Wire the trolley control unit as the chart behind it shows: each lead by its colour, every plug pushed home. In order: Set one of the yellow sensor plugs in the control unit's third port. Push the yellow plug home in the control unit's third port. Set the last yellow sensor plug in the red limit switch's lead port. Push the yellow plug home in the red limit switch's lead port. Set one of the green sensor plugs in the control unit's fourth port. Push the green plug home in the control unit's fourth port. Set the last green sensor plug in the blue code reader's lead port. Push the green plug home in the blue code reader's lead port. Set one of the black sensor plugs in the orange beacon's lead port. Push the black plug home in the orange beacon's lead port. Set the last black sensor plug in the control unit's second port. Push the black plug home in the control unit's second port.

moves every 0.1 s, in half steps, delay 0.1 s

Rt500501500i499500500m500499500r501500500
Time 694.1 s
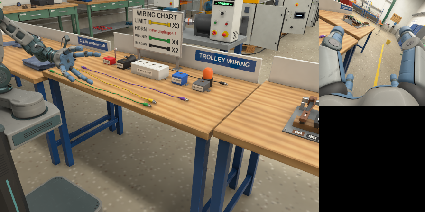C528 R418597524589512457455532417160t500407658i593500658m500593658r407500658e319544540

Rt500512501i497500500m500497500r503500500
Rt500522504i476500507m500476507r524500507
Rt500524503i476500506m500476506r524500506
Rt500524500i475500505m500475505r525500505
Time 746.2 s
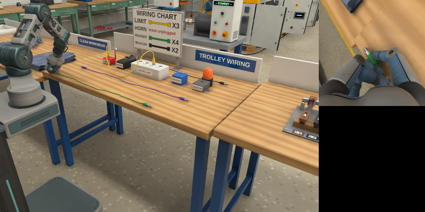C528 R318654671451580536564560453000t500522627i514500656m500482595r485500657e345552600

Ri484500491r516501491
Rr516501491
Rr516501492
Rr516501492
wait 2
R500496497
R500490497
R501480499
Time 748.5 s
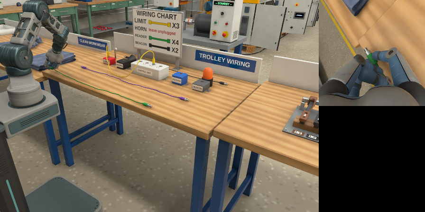C528 R318648671452580536564560452000t500522627i514500656m500482595r485500657e344549598

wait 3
R510480498501500499500
R525460496506498497500
R559446489518492489500
R591442484529486481500
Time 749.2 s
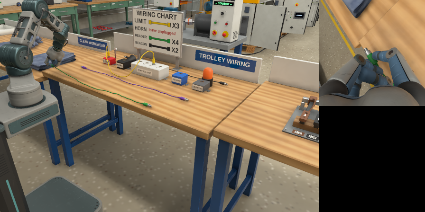C528 R321643670453580538566560455000t500522627i514500656m500482595r485500657e345546595

R612446479536482473500
R622454477537480466500
R627464478534482463500e524482454
R628468480530484465500e527490462
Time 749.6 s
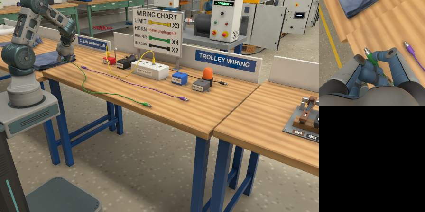C528 R346632667464576553582553480000t500522627i514500656m500482595r485500657e350539584

R628472480524486465500
R631476480521486465500
R631478480518488463500
R631480480516488463500
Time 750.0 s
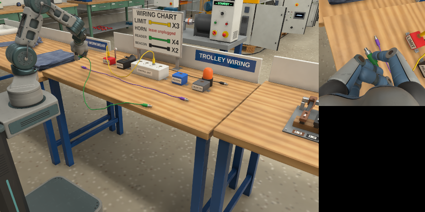C528 R374626663477573564595532498000t500522627i513500656m500482595r485500657e357537577

R628480480514490464500
R631482480513490463500
R631484480508490461500
R632486481507492460500
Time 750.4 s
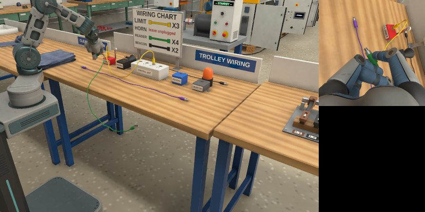C528 R402622658492571570600505507000t500522627i513500656m500482595r485500657e366537574

R631488482506492462500e547520497
R631488482504492460500e547520497
R630490481501492457500
R628494483498492458500
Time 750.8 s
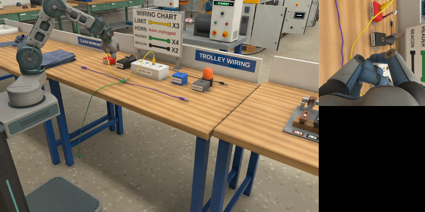C528 R431619655507569572596475514000t500522627i506500652m500482595r492500654e377540573

R582496489499496472500
hold
hold
hold
